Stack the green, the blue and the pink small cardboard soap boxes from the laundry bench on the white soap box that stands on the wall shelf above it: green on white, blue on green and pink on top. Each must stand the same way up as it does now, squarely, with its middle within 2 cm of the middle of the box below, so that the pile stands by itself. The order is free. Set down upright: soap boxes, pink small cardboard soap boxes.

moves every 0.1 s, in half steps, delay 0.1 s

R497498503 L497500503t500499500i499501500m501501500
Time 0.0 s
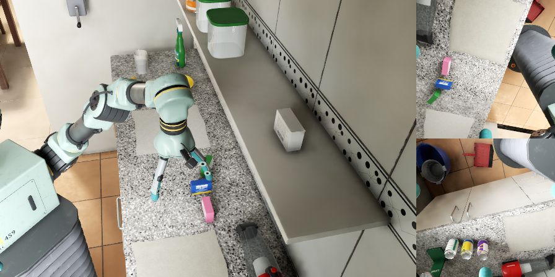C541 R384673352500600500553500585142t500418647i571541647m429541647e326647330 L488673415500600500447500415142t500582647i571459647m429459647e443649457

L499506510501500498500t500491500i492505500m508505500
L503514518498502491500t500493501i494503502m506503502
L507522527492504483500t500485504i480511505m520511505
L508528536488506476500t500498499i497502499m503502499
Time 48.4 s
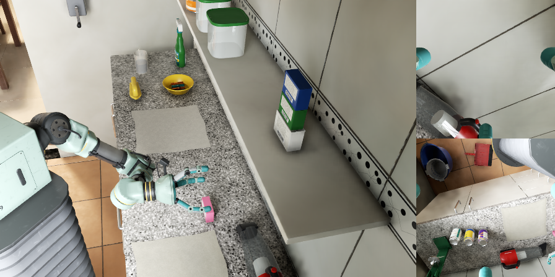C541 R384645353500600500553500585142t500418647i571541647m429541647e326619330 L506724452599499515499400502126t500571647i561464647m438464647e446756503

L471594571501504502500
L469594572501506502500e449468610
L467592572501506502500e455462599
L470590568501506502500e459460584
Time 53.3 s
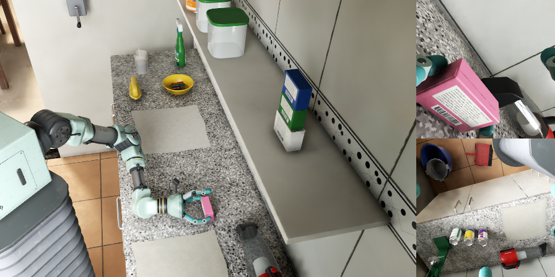C541 R385645353500600500553500585142t500418647i571541647m429541647e327619330 L510783483600502508502400500103t500571647i547474646m453474646e429749536

L496476499
L494456498
L493438494
L492428485e516476511
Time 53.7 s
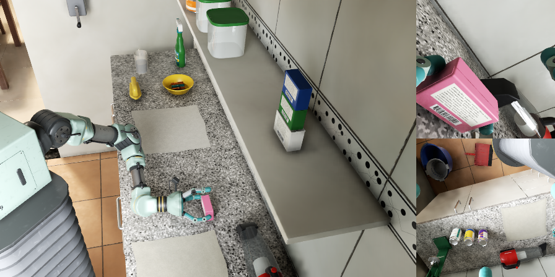C541 R385645353500600500553500585142t500418647i571541647m429541647e327619330 L510779483600502508502400500103t500571647i548472647m454474647e429747537

L492420477e520480504
L493424473
L493434473
L496452478
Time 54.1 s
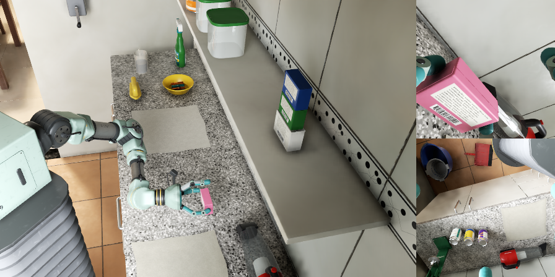C541 R385645353500600500553500585142t500418647i571541647m429541647e327619330 L509766479600502508502400500103t500571647i548472647m454474647e432743539

L498472487
hold
hold
hold
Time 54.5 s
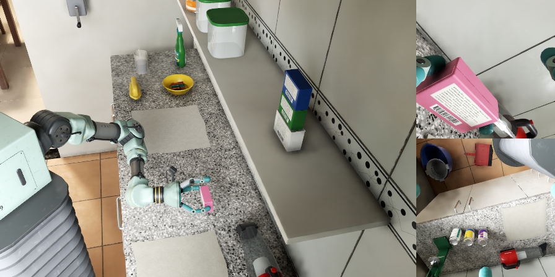C541 R385645353500600500553500585142t500418647i571541647m429541647e327619330 L508760476600502508502400500103t500571647i548472647m454474647e433743538

hold
L496474486
L496448470
L497420451
L499406439
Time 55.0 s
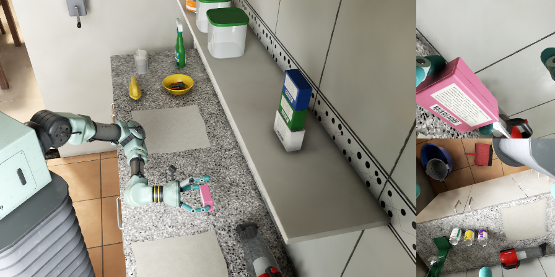C541 R385645353500600500553500585142t500418647i571541647m429541647e327619330 L508755473600502508502400500103t500571647i548472647m454474647e434744537

L501398432
L500396429e546524422
L500394429e549522408
L498394429501500498500e551520396
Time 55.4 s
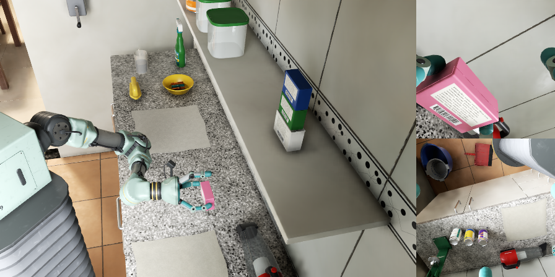C541 R385645353500600500553500585142t500418647i571541647m429541647e327619330 L509736460600502509502400500103t500571647i548472647m454474647e440749526

L498394429e552516386
L497394430e552506378
L496392434e551496373
L494390436e548484370
